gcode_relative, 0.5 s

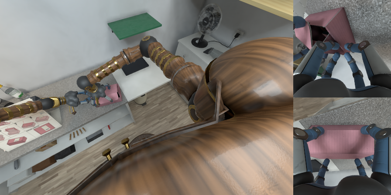R 625 83 119, 23 -7 -97, 84 52 16, 144, tips 0 -81 179, 84 0 179, 0 83 179, -83 0 179. L 707 191 91, 20 -75 -63, -17 61 -77, 28, tips 0 24 179, 25 0 179, -1 -24 178, -24 0 179. Base. Camera 91 -31 849, 41 -24 -88, -51 -86 0

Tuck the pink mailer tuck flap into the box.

T1 G91 G1 X33.0 Y-8.7 Z-7.0 A2.3 B8.4 C1.1 S143.9
T1 M100 (thumb) 0.0 -1.3 -1.2
T1 M100 (index) -1.4 0.1 -0.1
T2 G91 G1 X0.0 Y0.0 Z0.0 A0.0 B0.0 C0.0 S28.0
T2 M100 (index) -0.9 -0.1 0.0
T2 M100 (middle) 1.4 -0.7 1.2
